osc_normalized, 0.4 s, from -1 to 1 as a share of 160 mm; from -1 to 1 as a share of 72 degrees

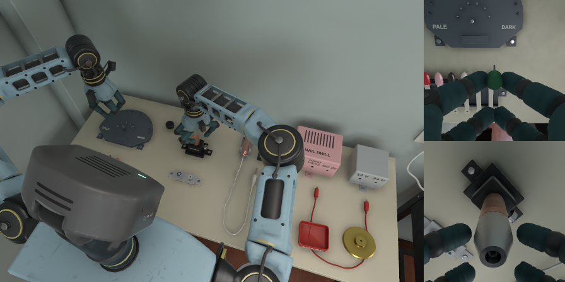R 496 36 103, 0 0 -100, 74 -68 0, 32, tips 19 -24 109, 19 24 109, -19 24 109, -19 -24 109. L 439 291 215, 0 0 -100, 0 -100 0, 8, tips 18 12 130, 19 -12 131, -19 -6 130, -19 6 130. Base. Camera -12 -194 901, 53 19 -83, 31 -95 -2

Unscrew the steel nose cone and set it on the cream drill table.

[-0.016, 0.095, 0.000, -0.002, 0.000, -0.659, 0.43, 0.000, 0.000, 0.000, 0.000, 0.000, 0.000, 0.000, 0.000, 0.000, 0.000, 0.000, 0.000, 0.000, 0.000, 0.000, 0.000, 0.000, 0.000, 1.00, 0.000, 0.000, 0.000, 0.000, 0.000, -0.006, 0.000, 0.000, 0.000, 0.000, 0.000, 0.000, 0.000, 0.000, 0.000]
